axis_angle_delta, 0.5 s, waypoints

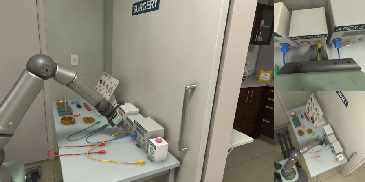R 660 141 57, 66 -2 -75, -3 -100 0, 11. Camera 232 -765 549, 46 85 -25, 88 -46 5

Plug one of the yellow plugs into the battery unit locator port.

position: 2.2 0.0 0.0; rotation: -0.19 -0.84 0.50 0.1; gripper: 0.0
